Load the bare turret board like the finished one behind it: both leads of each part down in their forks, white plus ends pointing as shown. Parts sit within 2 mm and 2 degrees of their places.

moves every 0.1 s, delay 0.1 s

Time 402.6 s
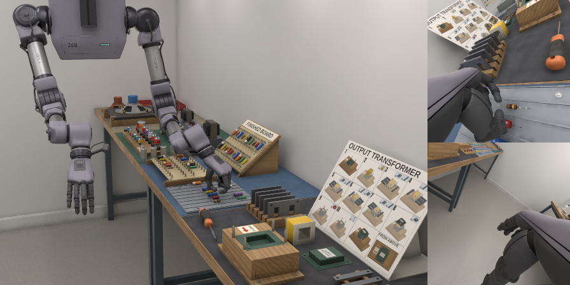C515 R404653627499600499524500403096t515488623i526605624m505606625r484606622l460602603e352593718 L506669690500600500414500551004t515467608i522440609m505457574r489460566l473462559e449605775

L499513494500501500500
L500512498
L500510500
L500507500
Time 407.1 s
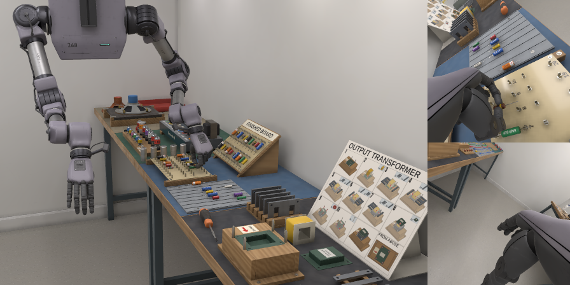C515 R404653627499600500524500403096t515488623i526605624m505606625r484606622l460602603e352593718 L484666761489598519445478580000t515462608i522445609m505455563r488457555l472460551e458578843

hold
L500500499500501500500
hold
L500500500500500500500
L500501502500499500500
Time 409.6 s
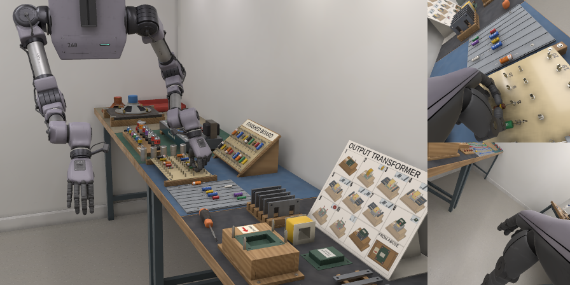C515 R404653627499600500524500403096t515488623i526605624m505606625r484606622l460602603e352593718 L483672763488598517441479578000t515463608i522445609m505455563r488457555l472460551e453580843

Lt500501500i500498500
Lt500502500
Lt500504500i500495501
Lt500503500
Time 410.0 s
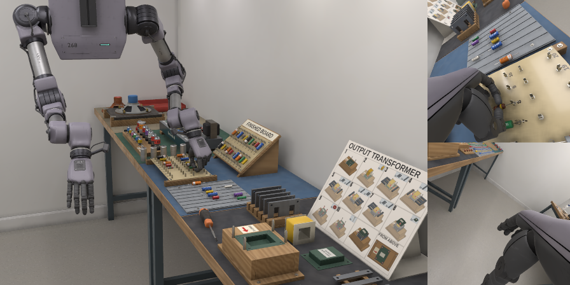C515 R404653627499600500524500403096t515488623i526605624m505606625r484606622l460602603e352593718 L483672763488598517441479578000t515464608i522444609m505455563r488457555l472460551e453580843

Lt500501500i500495501
Li500495501
L500499500
L500495500
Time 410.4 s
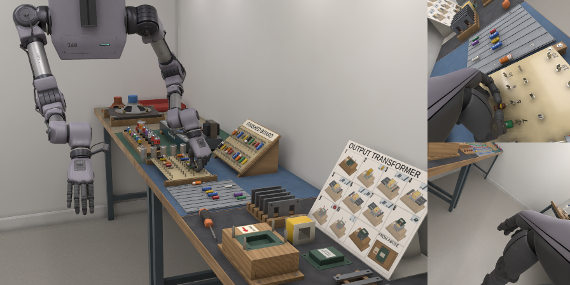C515 R404653627499600500524500403096t515488623i526605624m505606625r484606622l460602603e352593718 L483671763488598517441479578003t515467608i522442608m505455563r488457555l472460551e453580843

L501489499
L501482499i500501500m500501504r500502504l500501503
L502482493500498499500m500500506r500501505l500501504
L506487482499495498500t501500500m500500506r500500506l500501504
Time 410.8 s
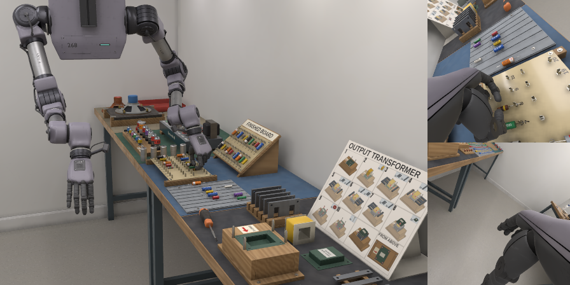C515 R404653627499600500524500403096t515488623i526605624m505606625r484606622l460602603e352593718 L483667763488598517441479578005t515467608i522438610m505455564r488458556l472460551e456577845

L509492469498491497500i500501500m500500506r500501506l500501505
L512496460498488496500m500501505
L513499455497486495500m500501504r500502504l500501504
L514500452497485495500
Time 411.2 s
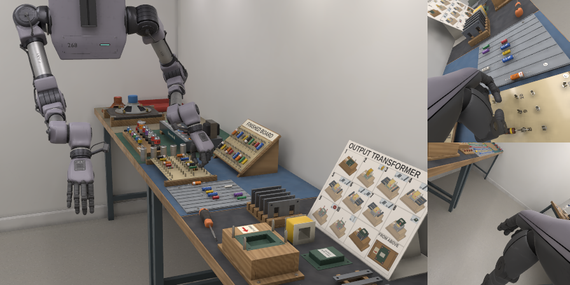C515 R404653627499600499524500403096t515488623i526605624m505606625r484606622l460602603e352593718 L487663752490599514432483571004t516467608i522440609m505456572r489459564l473462557e455584838

L515500451496485495500r500500501
L516500449496485495500
L515500449496485495500
L514500452496485495500
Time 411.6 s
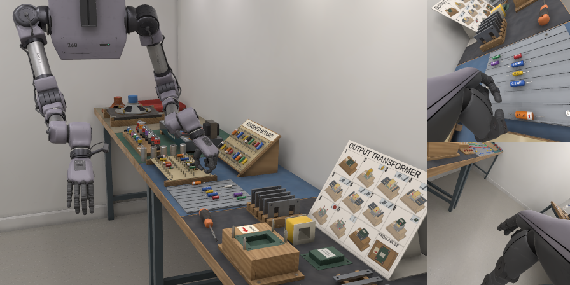C515 R404653627499600499524500403096t515488623i526605624m505606625r484606622l460602603e352593718 L493663732494600507417491556003t516467608i522440609m505457574r489460566l473462560e448599818

L513501458496486496500
L511503465497489497500t500501500
L508505473498492498500
L505506482498495498500
